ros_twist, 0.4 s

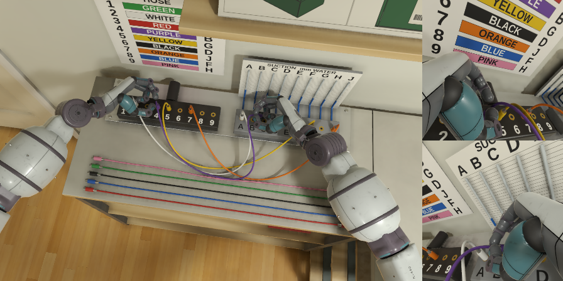R 953 -57 69, -1 85 -53, 100 2 0, 0, tips 23 48 134, 28 66 136, 9 55 86. L 944 249 77, 1 -84 -55, -100 -1 1, 4, tips 24 -40 133, 27 -75 136, 9 -54 93. Base. Camera 478 -9 1094, 34 6 -94, 16 -99 -1

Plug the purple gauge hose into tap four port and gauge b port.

right_twist: {linear: {x: -0.008, y: 0.014, z: 0.075}, angular: {x: -0.02, y: 0.00, z: 0.00}}
right_gripper: {position: 0.000}
right_thumb: {thumb_x: 0.000, thumb_y: 0.000, thumb_z: 0.000}
right_index: {index_x: 0.000, index_y: 0.000, index_z: 0.000}
right_middle: {middle_x: 0.000, middle_y: 0.000, middle_z: 0.000}
left_twist: {linear: {x: -0.007, y: 0.006, z: 0.068}, angular: {x: 0.00, y: 0.00, z: 0.00}}
left_gripper: {position: 0.003}
left_thumb: {thumb_x: 0.000, thumb_y: 0.000, thumb_z: 0.000}
left_index: {index_x: 0.000, index_y: 0.000, index_z: 0.000}
left_middle: {middle_x: 0.000, middle_y: 0.000, middle_z: 0.000}
cmd_vel: {linear: {x: 0.000, y: 0.000}, angular: {z: 0.000}}
